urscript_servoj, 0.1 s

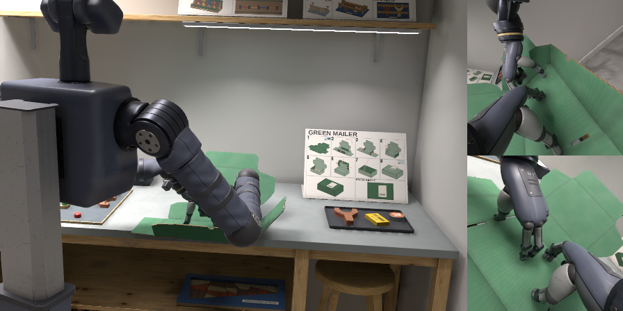R joints 25 29 -28 90 45 -63 -14, 566 -180 871, 0 1 -100, 79 61 0, 66, tips 15 7 124, 24 87 125, 6 87 125, -10 40 66, -21 39 60. L joints 46 12 -65 75 60 -53 -24, 528 -77 864, 2 -4 -100, -30 95 -5, 96, tips 15 13 121, 24 -103 125, 6 -104 125, -10 -40 66, -21 -39 60. Torso joints 788. Base. Camera -881 -865 1504, 88 42 -23, 44 -90 3
servoj([0.4376, 0.5032, -0.4932, 1.5661, 0.7915, -1.1083, -0.2432]) # right
rq_move(81) # right
set_thumb([0.015, 0.007, 0.124]) # right
set_index([0.024, 0.087, 0.125]) # right
set_middle([0.006, 0.087, 0.125]) # right
set_ring([-0.010, 0.040, 0.066]) # right
set_little([-0.021, 0.039, 0.060]) # right
servoj([0.8038, 0.2039, -1.1265, 1.3070, 1.0469, -0.9213, -0.4238]) # left
rq_move(0) # left
set_thumb([0.015, 0.013, 0.121]) # left
set_index([0.024, -0.103, 0.125]) # left
set_middle([0.006, -0.104, 0.125]) # left
set_ring([-0.010, -0.040, 0.066]) # left
set_little([-0.021, -0.039, 0.060]) # left
set_torso([0.788])
set_base([0.000, 0.000, 0.0000])

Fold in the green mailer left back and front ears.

servoj([0.4324, 0.4923, -0.4977, 1.5234, 0.7935, -1.0720, -0.2692]) # right
rq_move(80) # right
set_thumb([0.015, 0.006, 0.124]) # right
set_index([0.024, 0.088, 0.125]) # right
set_middle([0.006, 0.088, 0.125]) # right
set_ring([-0.010, 0.040, 0.065]) # right
servoj([0.8111, 0.1799, -1.1409, 1.2503, 1.0495, -0.9404, -0.4324]) # left
set_thumb([0.015, 0.014, 0.122]) # left
set_middle([0.005, -0.107, 0.127]) # left
set_base([0.000, 0.000, -0.0001])
